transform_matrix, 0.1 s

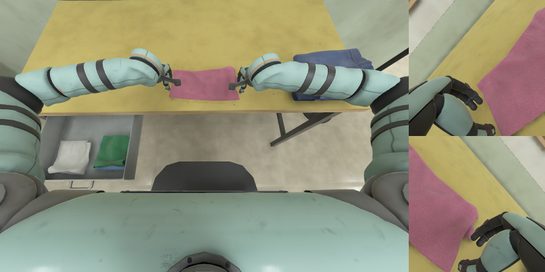R 490 -145 868, 2 0 -100, 100 0 2, 34, tips 13 16 105, 18 63 106, 3 62 105. L 503 142 869, 1 0 -100, -100 0 -1, 34, tips 13 -16 104, 18 -63 105, 3 -63 105. Base. Head 0 63. Camera 127 0 1323, 32 0 -95, 0 -100 0
right matrix: 0.004 1.000 0.016 0.490 1.000 -0.004 0.004 -0.145 0.004 0.016 -1.000 0.868; gripper: 0.034; thumb: 0.013 0.016 0.105; index: 0.018 0.063 0.106; middle: 0.003 0.062 0.105
left matrix: 0.001 -1.000 0.014 0.503 -1.000 -0.001 -0.001 0.142 0.001 -0.014 -1.000 0.869; gripper: 0.034; thumb: 0.013 -0.016 0.104; index: 0.018 -0.063 0.105; middle: 0.003 -0.063 0.105
base: 0.000 0.000 0.000
head: -0.001 1.100

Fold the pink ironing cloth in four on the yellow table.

right matrix: -0.005 1.000 0.015 0.491 1.000 0.005 0.004 -0.144 0.004 0.015 -1.000 0.865
left matrix: -0.004 -1.000 0.014 0.504 -1.000 0.004 -0.001 0.142 0.001 -0.014 -1.000 0.866
head: -0.002 1.099
